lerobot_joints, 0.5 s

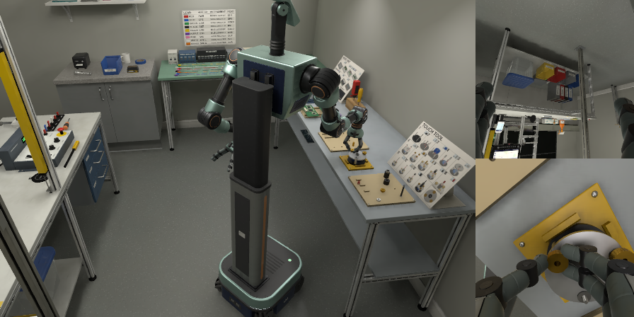R joints 28 -4 60 -4 -88 73, 561 -200 924, 0 -1 -100, 33 -95 1, 11, tips 0 -14 144, 12 14 145, -12 14 146. L joints -41 7 102 1 -111 84, -27 299 882, -76 10 -65, -14 -99 0, 126, tips 0 75 145, 12 -74 147, -12 -74 147. Torso joints 920. Base. Camera -1138 -912 1964, 60 59 -54, 69 -72 -1
{"right_j1.pos": 27.9, "right_j2.pos": -4.3, "right_j3.pos": 59.9, "right_j4.pos": -4.1, "right_j5.pos": -87.7, "right_j6.pos": 73.2, "right_grip.pos": 9, "right_thumb_x.pos": 0.0, "right_thumb_y.pos": -14.3, "right_thumb_z.pos": 144.2, "right_index_x.pos": 11.5, "right_index_y.pos": 14.3, "right_index_z.pos": 145.3, "right_middle_x.pos": -11.5, "right_middle_y.pos": 14.2, "right_middle_z.pos": 145.7, "left_j1.pos": -40.8, "left_j2.pos": 7.4, "left_j3.pos": 102.5, "left_j4.pos": 1.5, "left_j5.pos": -111.1, "left_j6.pos": 84.1, "left_grip.pos": 100, "left_thumb_x.pos": 0.0, "left_thumb_y.pos": 75.1, "left_thumb_z.pos": 145.5, "left_index_x.pos": 11.5, "left_index_y.pos": -74.1, "left_index_z.pos": 146.5, "left_middle_x.pos": -11.5, "left_middle_y.pos": -74.1, "left_middle_z.pos": 146.5, "t1.pos": 920.3, "forward.pos": 0.0, "left.pos": 0.0, "turn_left.pos": 0.0}

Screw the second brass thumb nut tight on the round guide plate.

{"right_j1.pos": 28.1, "right_j2.pos": -4.2, "right_j3.pos": 59.6, "right_j4.pos": -3.9, "right_j5.pos": -87.6, "right_j6.pos": 104.7, "right_grip.pos": 0, "right_thumb_x.pos": 0.0, "right_thumb_y.pos": 13.7, "right_thumb_z.pos": 127.2, "right_index_x.pos": 11.5, "right_index_y.pos": -6.4, "right_index_z.pos": 135.7, "right_middle_x.pos": -11.5, "right_middle_y.pos": -9.9, "right_middle_z.pos": 133.8, "left_j1.pos": -40.9, "left_j2.pos": 7.4, "left_j3.pos": 102.5, "left_j4.pos": 1.5, "left_j5.pos": -111.0, "left_j6.pos": 84.1, "left_grip.pos": 100, "left_thumb_x.pos": 0.0, "left_thumb_y.pos": 75.2, "left_thumb_z.pos": 145.4, "left_index_x.pos": 11.5, "left_index_y.pos": -74.1, "left_index_z.pos": 146.5, "left_middle_x.pos": -11.5, "left_middle_y.pos": -74.1, "left_middle_z.pos": 146.5, "t1.pos": 920.4, "forward.pos": -0.1, "left.pos": -0.1, "turn_left.pos": 0.0}
